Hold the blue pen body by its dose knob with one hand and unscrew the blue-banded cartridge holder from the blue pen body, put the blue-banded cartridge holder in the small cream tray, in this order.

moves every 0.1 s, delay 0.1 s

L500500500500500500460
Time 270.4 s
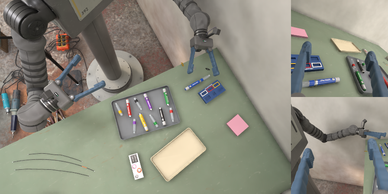C576 R451675321571507570570503429124e371735316 L566717331502507400406466496124e528729469

L499503493500501503460
L498508482500502507460
L497513467502503513500
L496516455504503518460
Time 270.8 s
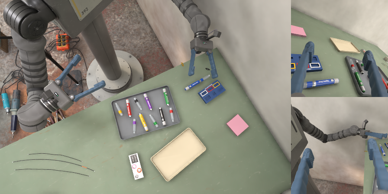C576 R451675321571507570570503429124e371735316 L565719327500507400408462497101e528729467

L496514449506502520460
L496512447509502521471
L497508451512501520500
L498506455515500519500
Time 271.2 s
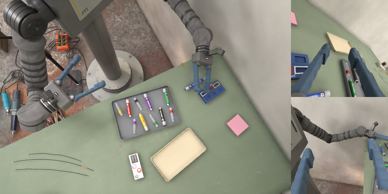C576 R451675321571507570570503429124e371735316 L564724308493515401421439496044e533726447

L499504461517498517500
L500503467518497515500
L501503474519496513500
L502503480520495512500
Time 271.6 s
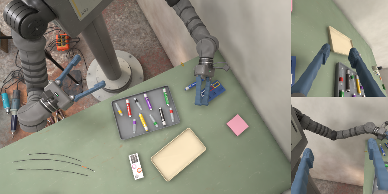C576 R451675321571507570570503429124e371735316 L563725296491533406434427481044e539718433

L502503486521494511500
L502503491521492510500
L501503496521491510500
L501502500521491509500
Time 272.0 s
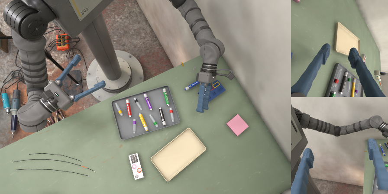C576 R451675321571507570570503429124e371735316 L564726292492552415445427461044e543710426

L500501504521490508500
L499500507520490506500
L497500509520489506500
L495499511520488505500
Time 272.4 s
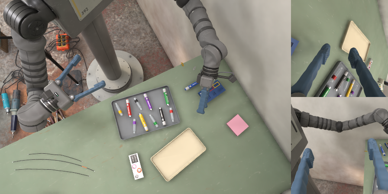C576 R451675321571507570570503429124e371735316 L564727293496570429457434438044e547700420

L494499513520487504500e504475482
L492498515519486503500e504474484
L492499516518485501500e506469486
L491499516517483500500e508461487
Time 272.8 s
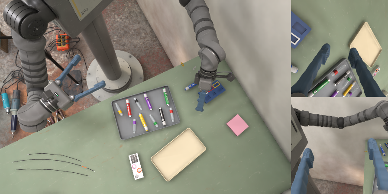C576 R451675321571507570570503429124e371735316 L562726298502584446472449419044e549691414

L491501516516482498500e506462486
L491502516515482497500e503463485
L491504515514482496500e500464483
L492506515513481495500e497463482
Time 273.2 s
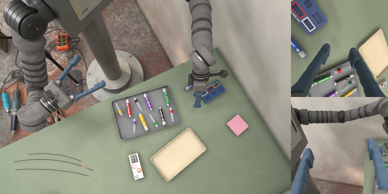C576 R451675321571507570570503429124e371735316 L558727304516593466492467406044e551676409

L493508515512480494500e495465480
L494509516512480493500e491470479
L494510517511481492500e488473477
L495510518511481492500e486478476
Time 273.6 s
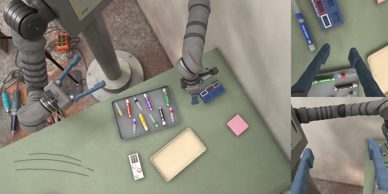C576 R451675321571507570570503429124e371735316 L556730308527595482510479403044e549667404

L495509519511481492500e484479476
L495507520512481492500e481480474
L493504520512481492500
L492502521512481492500
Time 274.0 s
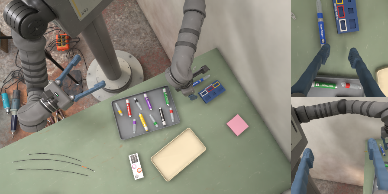C576 R451675321571507570570503429124e371735316 L554733315539592502530489405044e544660396

L491500520512482494500
L491498517510485495500
L492498512508490497500
L495499506504495498500
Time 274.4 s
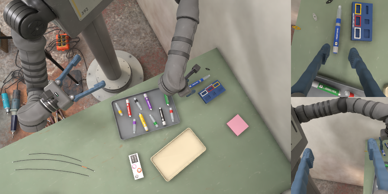C576 R451675321571507570570503429124e371735316 L551733321543588522548498413044e538656388

hold
hold
L500501500500500500490
L501508501
L503517502
